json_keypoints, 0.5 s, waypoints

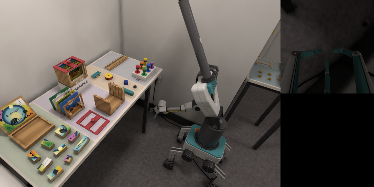R 597 -252 80, 34 -12 -93, 38 -89 26, 46, tips 0 -30 199, 26 15 199, -25 15 199. Base. Camera 136 959 1595, 35 -65 -68, -86 -50 4
{"arm": {"points": [555.7, -236.9, 191.8, 584.0, -222.3, 71.4, 609.4, -281.1, 88.5], "thumb": [0.0, -29.5, 199.1], "index": [25.6, 15.1, 199.1], "middle": [-25.4, 15.0, 199.4]}, "base": [0.0, 0.0, 0.000]}

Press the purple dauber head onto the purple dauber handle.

{"arm": {"points": [625.5, -240.8, 183.6, 637.3, -232.1, 60.0, 664.1, -290.6, 76.2], "thumb": [0.0, -29.4, 199.1], "index": [25.9, 15.5, 199.3], "middle": [-25.7, 15.1, 199.4]}, "base": [0.1, -0.1, 0.000]}
